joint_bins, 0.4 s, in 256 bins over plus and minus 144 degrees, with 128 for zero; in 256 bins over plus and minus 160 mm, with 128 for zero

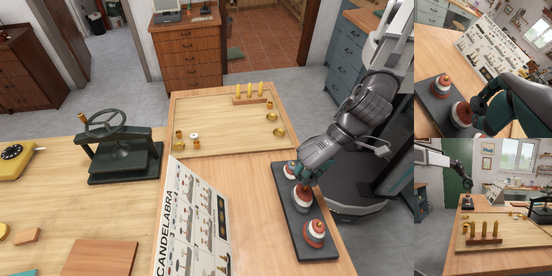R joints -60 87 151 -23 -57 41, 452 614 968, 0 0 -100, 89 46 0, 34, tips 15 19 122, 24 68 123, 7 68 123, -8 28 65, -17 31 57. Torso joints 697. Base. Camera 633 1006 1532, 17 -67 -72, -98 -15 -9

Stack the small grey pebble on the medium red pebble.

128 127 129 128 129 128 53 128 128 128 128 128 128 128 128 128 128 128 128 128 128 128 128 128 128 128
